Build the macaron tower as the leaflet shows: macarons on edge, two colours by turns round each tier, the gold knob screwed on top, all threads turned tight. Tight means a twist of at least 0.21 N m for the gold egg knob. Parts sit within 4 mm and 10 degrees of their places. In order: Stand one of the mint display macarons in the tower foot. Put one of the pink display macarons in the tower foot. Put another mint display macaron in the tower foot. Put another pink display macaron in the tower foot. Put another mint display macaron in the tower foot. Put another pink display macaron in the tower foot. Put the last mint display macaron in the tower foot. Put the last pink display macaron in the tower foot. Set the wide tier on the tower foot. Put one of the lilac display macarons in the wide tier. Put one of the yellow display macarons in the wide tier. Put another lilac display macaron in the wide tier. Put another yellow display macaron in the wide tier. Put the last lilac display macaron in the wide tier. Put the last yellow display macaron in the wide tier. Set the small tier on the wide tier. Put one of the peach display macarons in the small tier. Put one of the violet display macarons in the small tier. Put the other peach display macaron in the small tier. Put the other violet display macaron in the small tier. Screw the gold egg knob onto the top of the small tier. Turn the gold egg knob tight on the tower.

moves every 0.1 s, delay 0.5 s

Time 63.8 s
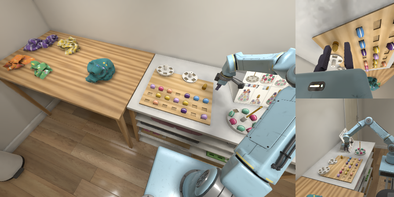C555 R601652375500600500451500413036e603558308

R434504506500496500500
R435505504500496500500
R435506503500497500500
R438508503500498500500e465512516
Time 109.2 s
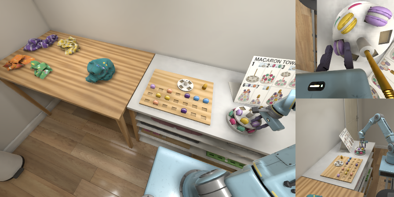C555 R642658319474597497487499599032e624551271

R459490497500503498500e477479495
R447497505500505497500e473479504
R441501511500507497500
R440504514500507497500
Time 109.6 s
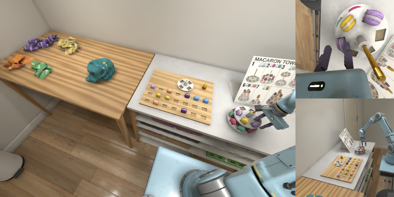C555 R641650317474597497487499599036e619545268

R440505516500508496500
R441506519500508496500
R442506522500508496500
R446506525500508496500
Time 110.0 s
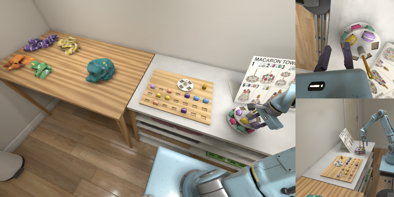C555 R623646317478597499493500600036e607536269

R447506528500508496500e468501529
R450506531500508496500e469504529
R453506533500508496500e466506531
R453506537499508496500e463509532
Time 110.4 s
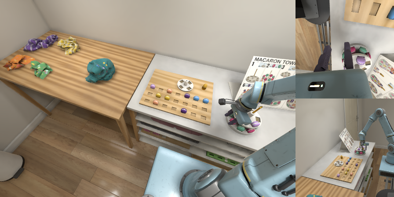C555 R596649325483599501505500600036e593532280

R454506540499508496500e462512532
R455507542499508496500e462515531
R455507543499508496500e462519531
R457509543499507496500e465522530
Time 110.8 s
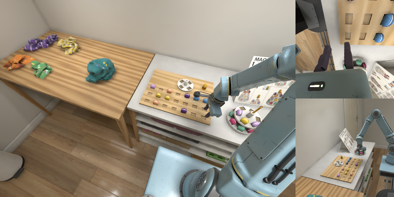C555 R573651338490599502517500599036e578533294

R459510541500505497500
R465513535500503498500
R473515527
R485515516
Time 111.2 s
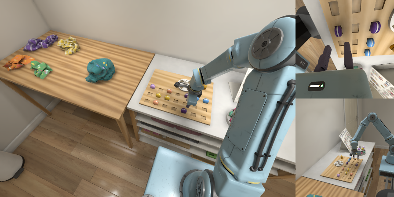C555 R553654356496600501529501596036e562540308

R494513506
R499508501
hold
hold
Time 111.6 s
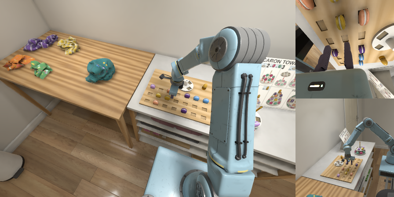C555 R537659373500600499536501593036e550550319

hold
hold
R499506498
R499513497500501500500
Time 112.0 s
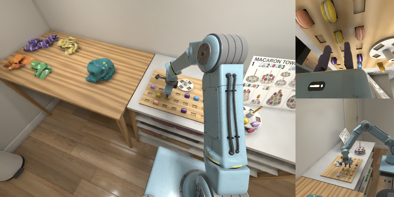C555 R534664376500600500535500593036e549553322

R499520497
R500521497
R499517498
R499509499
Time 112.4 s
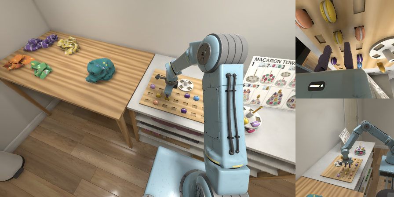C555 R534665375500600500536500593036e548554322

R499504499
hold
hold
R500500500500500500484
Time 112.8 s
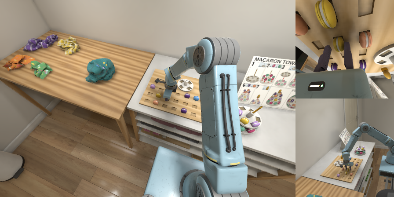C555 R533673374500600500536500593036e547558325

hold
hold
hold
hold
hold
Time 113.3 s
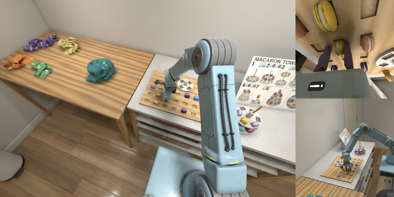C555 R533674374500600500536500593036e547559326

R500500500500500500494
hold
hold
hold
